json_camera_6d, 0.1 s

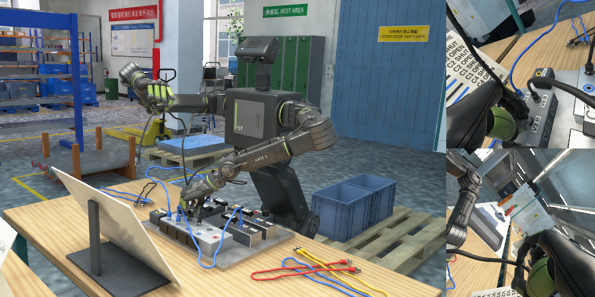R -185 -111 1259, 23 92 -32, 68 -38 -62, 0, tips 18 35 107, 22 52 109, 6 45 63, -10 43 56, -22 42 51. L -110 217 1367, -15 91 38, 99 15 1, 0, tips 13 -38 124, 25 -59 127, 5 -46 122, -10 -40 60, -21 -41 55. Base. Camera 612, 3 -97 -23
{"right": {"position": [-0.185, -0.111, 1.259], "rotation": [0.697, 0.078, 0.713, 0.681, -0.385, -0.623], "gripper": 0.000, "thumb": [0.018, 0.035, 0.107], "index": [0.022, 0.052, 0.109], "middle": [0.006, 0.045, 0.063], "ring": [-0.010, 0.043, 0.056], "little": [-0.022, 0.042, 0.051]}, "left": {"position": [-0.110, 0.217, 1.367], "rotation": [0.047, -0.376, 0.926, 0.988, 0.154, 0.013], "gripper": 0.000, "thumb": [0.013, -0.038, 0.124], "index": [0.025, -0.059, 0.127], "middle": [0.005, -0.046, 0.122], "ring": [-0.010, -0.040, 0.060], "little": [-0.021, -0.041, 0.055]}, "base": [0.000, 0.000, 0.000]}

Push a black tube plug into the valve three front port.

{"right": {"position": [-0.185, -0.111, 1.259], "rotation": [0.697, 0.078, 0.713, 0.681, -0.385, -0.623], "gripper": 0.000, "thumb": [0.018, 0.043, 0.103], "index": [0.021, 0.044, 0.104], "middle": [0.006, 0.045, 0.063], "ring": [-0.010, 0.042, 0.056], "little": [-0.021, 0.041, 0.051]}, "left": {"position": [-0.111, 0.223, 1.369], "rotation": [0.048, -0.377, 0.925, 0.989, 0.149, 0.010], "gripper": 0.000, "thumb": [0.017, -0.058, 0.117], "index": [0.021, -0.043, 0.121], "middle": [0.005, -0.042, 0.120], "ring": [-0.010, -0.041, 0.057], "little": [-0.021, -0.041, 0.054]}, "base": [0.000, 0.000, 0.000]}
